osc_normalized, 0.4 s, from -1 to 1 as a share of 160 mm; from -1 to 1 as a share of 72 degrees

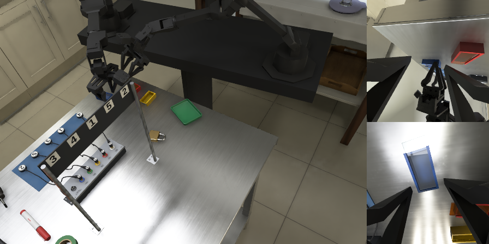R 522 -128 875, 3 -4 -100, -100 -2 -3, 54. L 405 -117 903, 66 -36 -66, 50 87 2, 57. Camera 1091 563 1658, -54 -35 -76, -44 89 -9

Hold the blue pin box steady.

[-0.003, -0.002, -0.073, -0.003, 0.004, 0.001, -0.65, 0.000, 0.000, 0.000, 0.000, 0.000, 0.000, -0.73]
